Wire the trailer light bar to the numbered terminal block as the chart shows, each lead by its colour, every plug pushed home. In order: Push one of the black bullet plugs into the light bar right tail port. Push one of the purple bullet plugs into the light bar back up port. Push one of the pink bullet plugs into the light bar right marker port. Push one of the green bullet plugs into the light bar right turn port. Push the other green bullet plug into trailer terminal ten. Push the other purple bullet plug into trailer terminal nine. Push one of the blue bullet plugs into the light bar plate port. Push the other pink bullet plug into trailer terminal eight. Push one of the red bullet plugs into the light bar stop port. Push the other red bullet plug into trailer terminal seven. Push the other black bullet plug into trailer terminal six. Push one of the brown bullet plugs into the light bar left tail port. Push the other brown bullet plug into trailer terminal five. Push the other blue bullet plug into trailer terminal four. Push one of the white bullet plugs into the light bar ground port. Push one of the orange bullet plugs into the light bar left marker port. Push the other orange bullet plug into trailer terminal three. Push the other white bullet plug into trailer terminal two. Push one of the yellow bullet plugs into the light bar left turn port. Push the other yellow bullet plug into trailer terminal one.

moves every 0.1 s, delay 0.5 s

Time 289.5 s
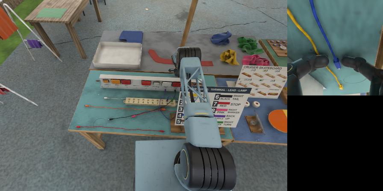C557 R595766468533594491537495593023t500476657i530624658m500522660r470625657e560624388 E498557

Rt500503501m500495500
Rt500503501m500495500
Rt500504501m500495500
Rt500504501m500495500
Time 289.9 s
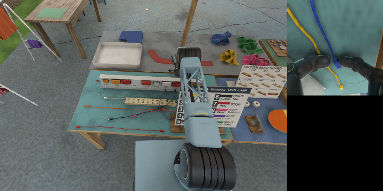C557 R595766468533594491537496593015t500479657i530624658m500517660r470625657e560624388 E498557

Rt500501501m500498500
Rt500503499i500499500m500494497r500498501
R502505500t500507497i500496503m500488493r500495504
Rt500510496i500492506m500484490r500493506
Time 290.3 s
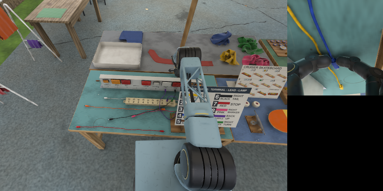C557 R595766468533594491537496593007t500480657i530624658m500511660r470625657e560624388 E498557

Ri500493506r500492506
Ri500495504r500492506
Ri500497502r500492506
Ri500497502r500492505
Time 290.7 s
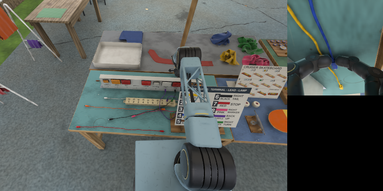C557 R595766468533594491537495593005t500481657i530622660m500510660r470623658e560624388 E498557

Rr500492505
R500498500500500500500i500498501r500492505
R501488500i500497501r500492505
R501474500501500499500i500497502m500483490r500492505
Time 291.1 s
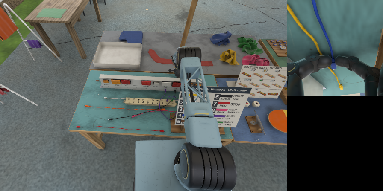C557 R596766468533594491537495593005t500481657i530611668m500510660r470614665e560624388 E498557

R500453499t500507496i500495503m500488493r500493503
R499437499t500506497i500494503m500489494
R499428499i500497502m500491495r500497501
R499426498i500498501m500490494r500497501
